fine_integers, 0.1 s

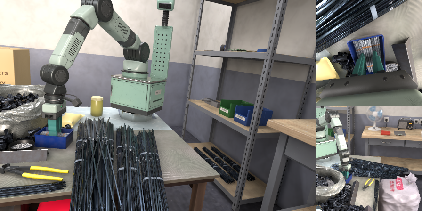R 527 -37 46, 0 0 -100, 88 48 0, 22. Camera 1035 618 375, -88 -41 -24, -44 89 10
52680,-3659,4551,16060,26972,38,2211

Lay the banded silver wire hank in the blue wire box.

52676,-3659,4566,16057,26967,33,3811
